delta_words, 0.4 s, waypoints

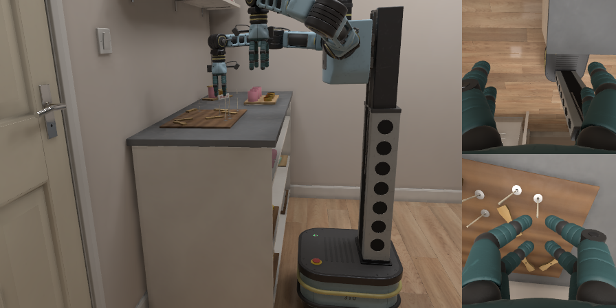R -55 213 1774, 1 100 0, -2 0 -100, 14, tips 19 -16 131, 19 15 131, -19 16 131, -19 -15 131. L 95 77 1388, 0 100 0, 19 0 98, 112, tips 19 66 131, 19 -66 131, -19 -66 131, -19 66 131. Base. Camera 1171, -1 27 96, 100 4 0

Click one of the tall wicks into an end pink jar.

R down 22 away 1 tipaway 0 open 1t500499500i500501501m500501500r500499501 L right 0 tipaway 0 B500500500
